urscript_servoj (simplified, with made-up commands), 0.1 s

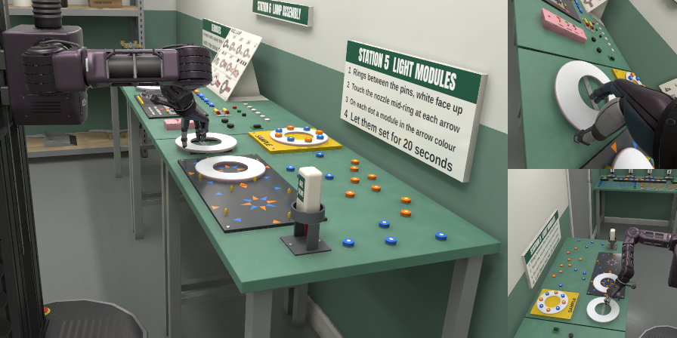R joints 93 3 -112 107 48 -52 74, 401 172 819, 0 0 -100, 64 77 0, 63, tips 13 1 105, 20 77 105, 6 77 105, -8 34 55, -18 33 50. Torso joints 575. Base. Camera 311 -1410 1303, 16 93 -34, 99 -16 4
servoj([1.6309, 0.0541, -1.9477, 1.8742, 0.8439, -0.9022, 1.2879])
rq_move(54)
set_thumb([0.013, 0.001, 0.105])
set_index([0.020, 0.077, 0.105])
set_middle([0.006, 0.077, 0.105])
set_ring([-0.008, 0.034, 0.055])
set_little([-0.018, 0.033, 0.050])
set_torso([0.575])
set_base([0.000, 0.000, 0.0000])

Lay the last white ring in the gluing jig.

servoj([1.6106, 0.0536, -1.9569, 1.8640, 0.8226, -0.8977, 1.2892])
set_little([-0.018, 0.033, 0.049])
